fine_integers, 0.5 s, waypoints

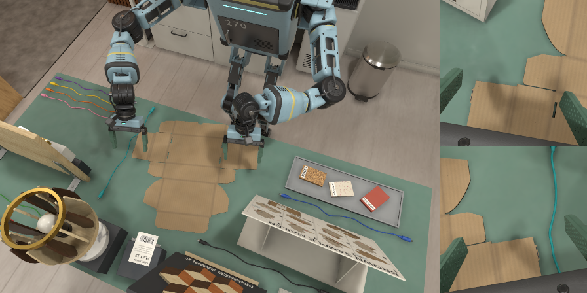R 734 -243 956, 55 13 -82, 25 -97 1, 110. L 628 170 962, 42 10 -90, 24 -97 0, 110. Base. Camera 1061 320 1913, -41 -22 -88, -38 92 -6
73412,-24296,95642,-29153,-3775,-9084,11000,62812,17011,96214,-29920,-3616,-6756,11000,0,0,0

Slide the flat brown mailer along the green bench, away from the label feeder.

74623,-24018,93543,-29105,-3730,-9015,4727,63945,17314,94187,-29924,-3620,-6749,5591,1,1,0
